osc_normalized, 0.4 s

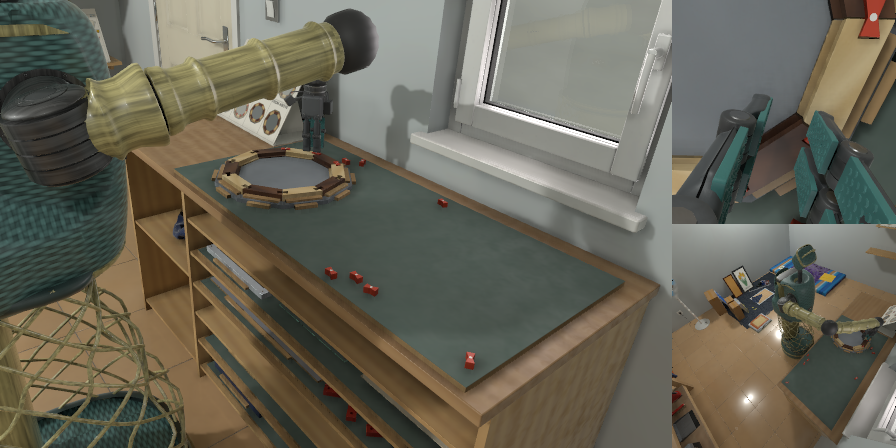R 771 194 85, 0 0 -100, 71 70 0, 30. Base. Camera -25 -1106 625, 50 73 -46, 84 -54 5

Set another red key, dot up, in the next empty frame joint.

[0.251, -0.575, 0.001, 0.001, 0.007, -0.331, 0.46, 0.000, 0.000, 0.000]
